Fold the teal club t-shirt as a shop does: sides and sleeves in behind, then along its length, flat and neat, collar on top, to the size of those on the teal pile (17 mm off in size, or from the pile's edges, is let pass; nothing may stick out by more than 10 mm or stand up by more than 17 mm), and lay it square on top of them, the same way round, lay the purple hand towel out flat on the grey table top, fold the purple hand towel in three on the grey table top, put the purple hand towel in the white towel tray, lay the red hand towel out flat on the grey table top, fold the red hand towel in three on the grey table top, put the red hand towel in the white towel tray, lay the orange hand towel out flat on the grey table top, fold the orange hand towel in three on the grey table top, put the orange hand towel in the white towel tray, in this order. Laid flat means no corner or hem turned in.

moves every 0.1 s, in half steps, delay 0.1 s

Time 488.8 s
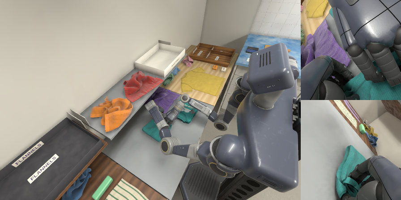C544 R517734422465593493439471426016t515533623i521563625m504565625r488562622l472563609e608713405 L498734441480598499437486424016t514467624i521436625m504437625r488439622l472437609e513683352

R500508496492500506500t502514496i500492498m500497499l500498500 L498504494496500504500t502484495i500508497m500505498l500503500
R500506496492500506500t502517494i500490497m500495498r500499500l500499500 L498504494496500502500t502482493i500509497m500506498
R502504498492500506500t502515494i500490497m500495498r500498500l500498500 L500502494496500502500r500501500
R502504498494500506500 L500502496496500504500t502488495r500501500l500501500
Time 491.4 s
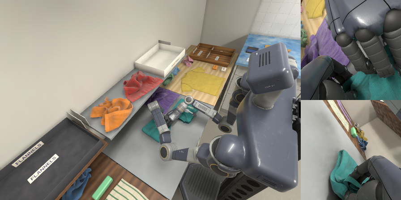C544 R516727418451587502441468426005t515539623i521559625m504559625r487555621l472556609e615714401 L495727437466594507438483423002t515459623i521441625m504442625r488446622l472443609e511688343

R498478486518506504500i500495499 L498476488512504508500
R498476486516506506500 L498478486512502508500
R500480488512504506500r500499500 L498482490510502508500
Rt501507498i500494498l500499500 L500490494
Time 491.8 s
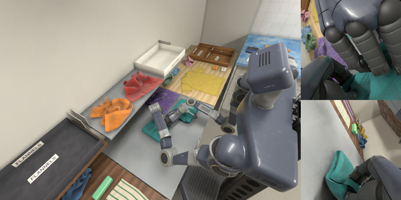C544 R515723417448584513439474425005t515539624i521558625m504559625r487555621l472556609e618714399 L494723435462591515437486424002t515458623i521441625m504442625r488446622l473444609e511692337

R502498498502500500500
hold
Rm500498500
hold
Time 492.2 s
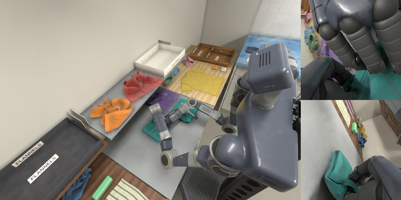C544 R515722416448584515439475425004t515539624i521558625m504559625r487554622l472555609e618714399 L494722435461590516437486424002t515458623i521441625m504442625r488446622l473444609e511692337

Rr500499500
hold
R500490492502500502500m500498499 L500490492502500500500
R500474478506500502500 L498472478506498500500
R500462468510502502500 L500462466510498502500
R502458468510502504500 L500460464510500502500
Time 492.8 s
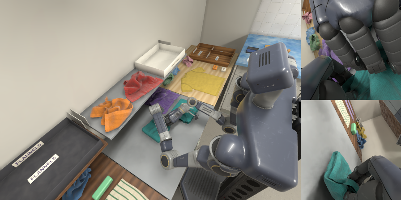C544 R515719414447583518439477424004t515539624i521558625m504559625r487553622l472555609e619714399 L494718432460590519437488423002t515458623i521441625m504442625r488446622l473444609e512694333

R504458470510500504500 L502458468510500500500t501494498i499505499m501503499
R506460474510500504500 L502460472510500500500t501495499i499504499
R506460476510500504500 L504462474510500502500
R508460478510502504500 L508462476510500502500t501495498r500501500
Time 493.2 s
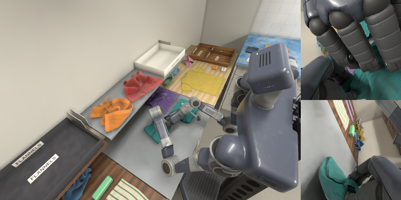C544 R515709407445579525439482423004t515539624i521558625m504559625r487553622l472555609e618714400 L494709425459587527437495422002t515458623i521441625m504442625r488446622l473444609e513697328

R512460478510502504500 L510460478510500500500i500505498l500501500
R514462482510500504500 L514460482510500500500m500503499
R516462486508500502500 L514462484508498500500t501494498
R518460488 L516462488e488492498
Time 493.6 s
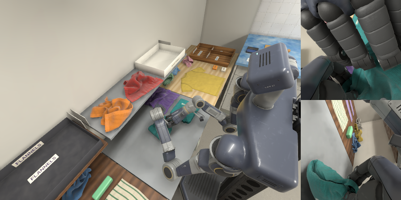C544 R517701404443576531439485422004t515539624i521558625m504559625r487553622l472555609e617714401 L496701422459585533438500422002t515459623i521441625m504442625r488447622l473445609e514698325

R520460490504500498500 L520460490498500500500
R522462490 L522460490
R524462490502500498500 L524460492498500498500
R526460492502500498500 L524460492
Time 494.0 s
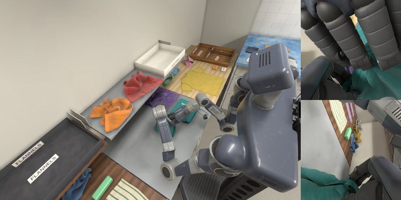C544 R522692402444576533438488422004t515539624i521558625m504559625r487553622l472555609e611714403 L501691419459586532438500422002t515459623i521441625m504442625r488447622l473445609e510695327

R526460494504500496500 L524462494
R524464496 L524464496500500498500
R524466496502500498500 L522466496498500498500
R524468498502500498500 L522468498
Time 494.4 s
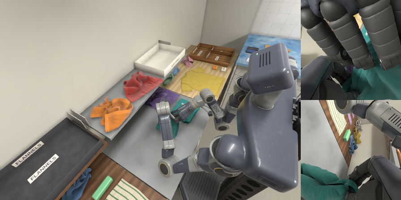C544 R527685401445576534438491422004t515539624i521558625m504559625r487553622l472555609e603712406 L505684418460586532438500421002t515459623i521441625m504442625r488447622l473445609e508691330

R522468502502500496500 L522468502498500498500
R522470508 L520470506498500496500
R522472512500498496500 L522472512498500496500
R524474518500498494500 L526474518498498496500
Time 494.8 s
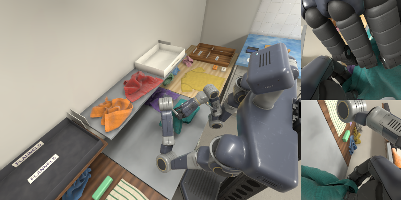C544 R532678402447577535438493422004t515539624i521558625m504559625r487553622l472555609e593710410 L510678419462587530438500422002t515459623i521441625m504442625r488447622l473445609e505687335

R526474520e460480538 L526476520
R524478522498500496500e484478570 L524480520498500498500
R524482524498498496500e502474594 L524482522498500498500
R526484528498498494500e514470596 L526482528498498496500
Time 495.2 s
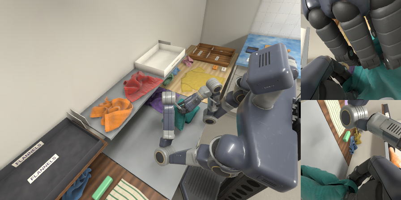C544 R537673407449579534439495421004t515539624i521558625m504559625r487553622l472555609e589705424 L515673424464589528439500421002t515459623i521441625m504442625r488447622l473445609e504682342

R528484530500498494500e518470584 L528482530498498496500
R520488520500500496500e514480550 L520486520
Re506494518
hold
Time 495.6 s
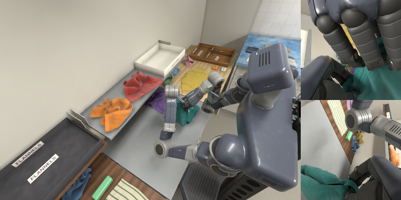C544 R542670413451581533439496421004t515539624i521558625m504559625r487553622l472555609e591700435 L519670430465590527439500421002t515459623i521441625m504442625r488447622l473445609e505679347

hold
hold
hold
hold
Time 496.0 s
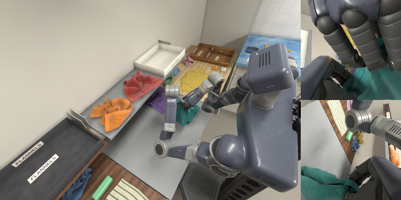C544 R541670412452581533439496421004t515539624i521558625m504559625r487553622l472555609e591700435 L519670429465590527439500421002t515459623i521441625m504442625r488447622l473445609e505679347

hold
hold
R502500498
hold
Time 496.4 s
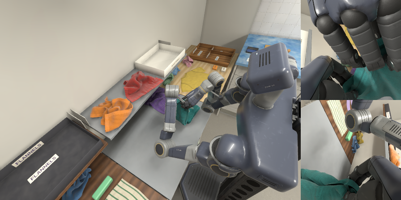C544 R541670412452581533439496421004t515539624i521558625m504559625r487553622l472555609e591700435 L519670429465590527439500421002t515459623i521441625m504442625r488447622l473445609e505679347

R502498498
hold
hold
hold
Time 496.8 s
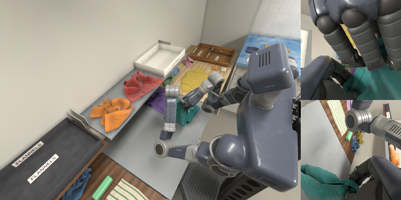C544 R541670412452581533439496421004t515539624i521558625m504559625r487553622l472555609e591700435 L519670429465590527439500421002t515459623i521441625m504442625r488447622l473445609e505679347

hold
hold
hold
B497496500
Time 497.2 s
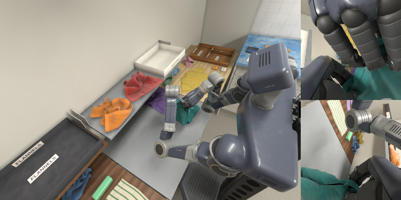C544 R541670412452581533439496421004t515539624i521558625m504559625r487553622l472555609e591700435 L519670429465590527439500421002t515459623i521441625m504442625r488447622l473445609e505679347

B490487500
B480475500
B472465500
L516496504498500502500 B467459500
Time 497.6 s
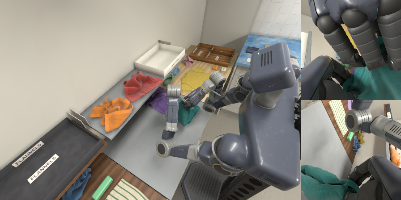C544 R549671414452581533439497421004t515539624i521558625m504559625r487553622l472555609e603700439 L527671431466590527439501420002t515459623i521441625m504442625r488447622l473445609e516679351

B467458500
B471462500
B477470500
B486482500
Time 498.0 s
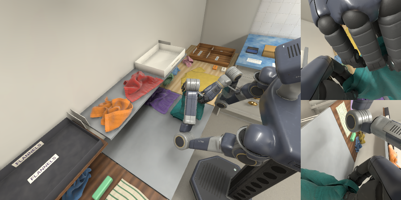C544 R573670423451581533439496421004t515539624i521558625m504559625r487553622l472555609e623700446 L551670440465590526439499421002t515459623i521441625m504442625r488447622l473445609e536678357

hold
hold
hold
hold
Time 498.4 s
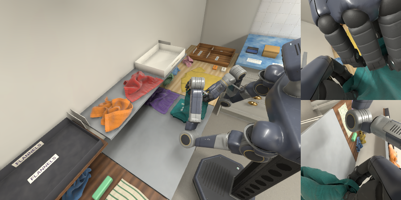C544 R574671423452581533439496421004t515539624i521558625m504559625r487553622l472555609e625700446 L552670440465590526439500420002t515459623i521441625m504442625r488447622l473445609e538679358

hold
hold
hold
hold
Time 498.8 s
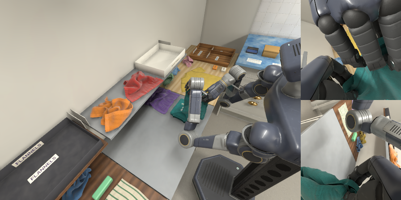C544 R575670423451581533439496421004t515539624i521558625m504559625r487553622l472555609e625700447 L553670440465590526439500421002t515459623i521441625m504442625r488447622l473445609e538678358

hold
hold
hold
R504496498 L504496498
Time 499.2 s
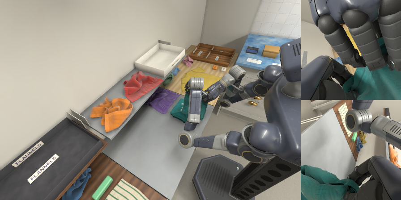C544 R575670423452581533439496421004t515539624i521558625m504559625r487553622l472555609e625700447 L553670440465590526439500420002t515459623i521441625m504442625r488447622l473445609e538678358

R502484498e500486500 L502484498e500486500
R500468498e502470498 L500468498e500468500
R500454498e498456502 L502454498e500456500
R502448496e492450506 L502450496e498454502
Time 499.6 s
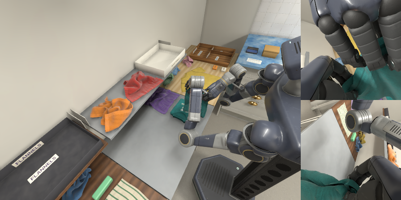C544 R575666424452581533439496421004t515539624i521558625m504559625r487553622l472555609e624694447 L553665440465590526439500420002t515459623i521441625m504442625r488447622l473445609e538672358

R502450496e492452506 L502450498e498454502
R502460498e502462498 L502460498e500460500
R502474498e516476488 L502474498e502472494
R502490498
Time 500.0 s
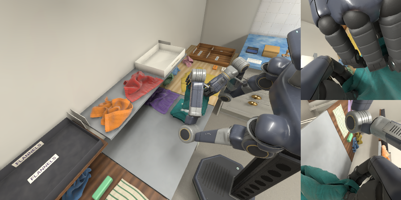C544 R575656423452581533439496421004t515539624i521558625m504559625r487553622l472555609e624685447 L553656440465590526439500421002t515459623i521441625m504442625r488447622l473445609e538663358

hold
L500500498
hold
hold
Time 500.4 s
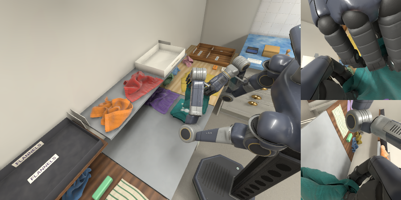C544 R575656423452581533439496421004t515539624i521558625m504559625r487553622l472555609e625685446 L553655440465590526439500421002t515459623i521441625m504442625r488447622l473445609e538663358

hold
R500506512506500494500e506492516 L500506512504500494500
R498516528510502486500e514486532 L498516528508502486500
R496520534512502482500e516482536 L496520534510502482500
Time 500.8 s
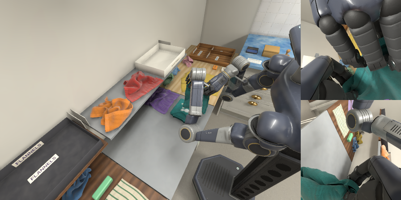C544 R575657426454581536439501421004t515539624i521558625m504559625r487553622l472555609e626684450 L553656442468591528439503421002t515459623i521441625m504442625r488447622l473445609e539665358

R496520534512502484500e516482534 L494520534510502482500
R496518532512502484500e516484532 L496520534510502484500
R498518530512502484500e514482530 L498520532512502484500
R498518530512502484500e514482526 L496518532512504484500
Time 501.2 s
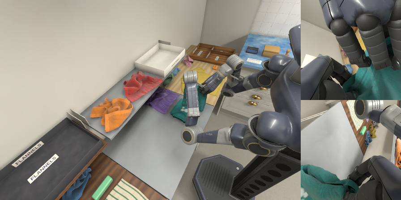C544 R574662434466583544439516422004t515539624i521558625m504559625r487553622l472555609e630680457 L552661451481592535439517422002t515458623i521441625m504442625r488447622l473445609e542669357

R496518532510502484500e512482526 L496520532510504482500
R496520534510500484500e512480524 L496520532510502482500
R496520532512500484500e512478528 L496522532510502484500
R496518532512502484500e514472532 L496520532510502484500
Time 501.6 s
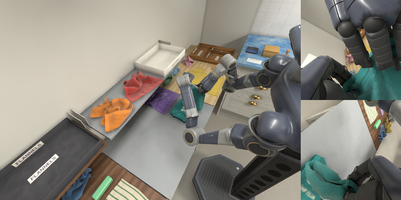C544 R573666442477583551441530425004t515539624i521558625m504559625r487553622l472555609e633675463 L551666459494590542441531426002t515458623i521441625m504442625r488447622l473445609e545672358

R498518532512502484500e516468534 L496520532510502482500
R498520532512502484500e516466532 L496520532512502482500
R496520530512502484500e514464532 L496520534512502484500
R496520530512502484500e510462530 L494520532510502484500
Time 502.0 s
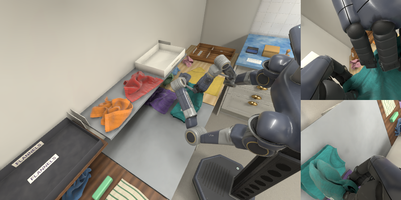C544 R573671450488580559445544429004t515539624i521557625m504559625r487553622l472555609e636668470 L551671467507587549445545430002t515458623i521441625m504442625r488447622l473445609e548673360

R496518530510502484500e508464528 L496518530510502484500
R498510518506500490500e506478516 L498510516506500490500
Re502492506
L502498496
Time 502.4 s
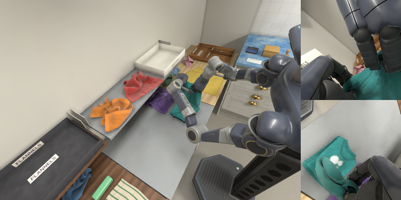C544 R572674456496577564449553433004t515539624i521557625m504558625r487553622l472555609e637663474 L550674473515583554449553433002t515458623i521441625m504442625r488447622l473445609e550673362

hold
hold
hold
hold
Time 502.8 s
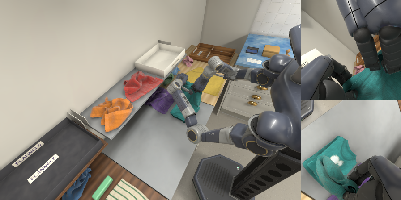C544 R572674455496577564449553433004t515539624i521557625m504558625r487553622l472555609e637663474 L550674473515583554449553433002t515458623i521441625m504442625r488447622l473445609e550673362

R500498496 L500498496
hold
hold
hold
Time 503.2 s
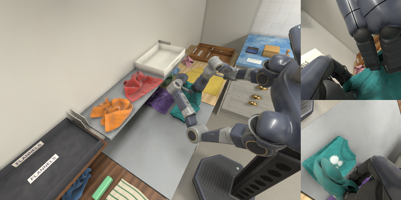C544 R572674455496577564449553432004t515539624i521557625m504558625r487553622l472555609e637663474 L550674473515583554449553433002t515458623i521441625m504442625r488447622l473445609e550673362

hold
hold
hold
hold
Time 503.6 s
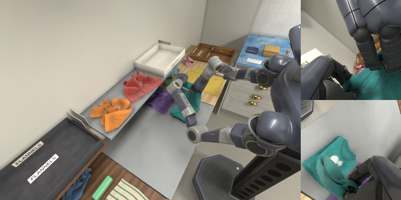C544 R572674455496577564449553432004t515539624i521557625m504558625r487553622l472555609e637663474 L550674473515583554449553433002t515458623i521441625m504442625r488447622l473445609e550673362

hold
hold
hold
hold
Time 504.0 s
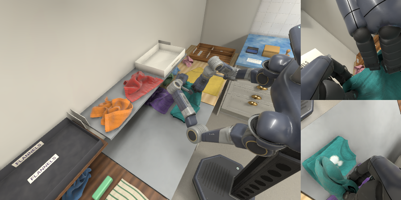C544 R572674455496577564449553432004t515539624i521557625m504558625r487553622l472555609e637663474 L550674473515583554449553433002t515458623i521441625m504442625r488447622l473445609e550673362

hold
hold
hold
hold
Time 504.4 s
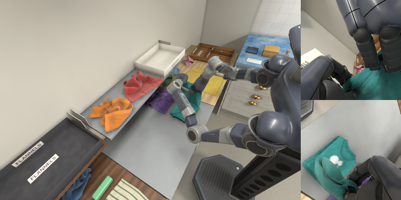C544 R572674455496577564449553432004t515539624i521557625m504558625r487553622l472555609e637663474 L550674473515583554449553433002t515458623i521441625m504442625r488447622l473445609e550673362

hold
hold
hold
R508504508e518492508 L508502508
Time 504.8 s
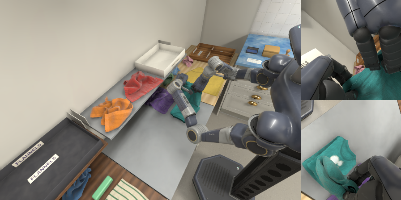C544 R572674455496577564449553432004t515539624i521557625m504558625r487553622l472555609e637663474 L550674473515583554449553433002t515458623i521441625m504442625r488447622l473445609e550673362

R514508520e538484516 L516506520
R518510524e544480516 L518510526
R516510522e542480514 L518510524
R514510518e536484510 L514510520
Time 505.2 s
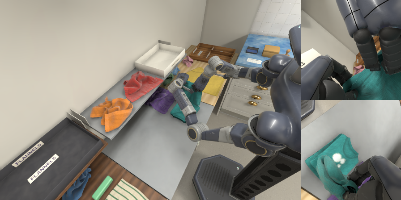C544 R575676460496577564449553433004t515539624i521557625m504558625r487553622l472555609e646659477 L553676477515583553448553432002t515458623i521441625m504442625r488447622l473445609e551671365

R512512514e532490506 L512510516
R510512512e526492504 L510510512
R508512512e524492504 L510512512
R506512510 L508512510
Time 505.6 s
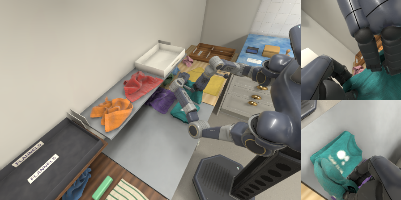C544 R577679464496577564449553433004t515539624i521557625m504558625r487553622l472555609e653657478 L555679482515583553449553432002t515458623i521441625m504442625r488447622l473445609e553670368

R506512506 L506512506
R504512502 L502512502
R502512500 L502512500
R500514498 L500514498
